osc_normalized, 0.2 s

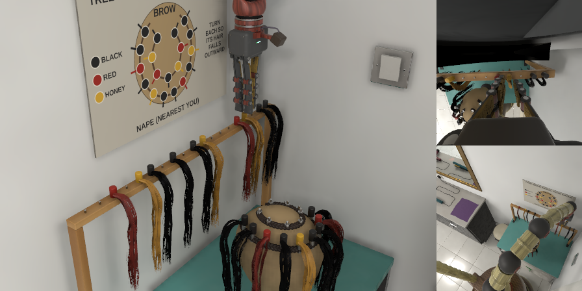R 763 -80 1098, -1 0 -100, 16 -99 0, 20. Base. Camera 15 746 1543, 64 -62 -45, -70 -72 0

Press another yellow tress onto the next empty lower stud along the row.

[0.010, -0.003, -0.004, 0.000, 0.000, 0.000, 0.70, 0.000, 0.000, 0.000]
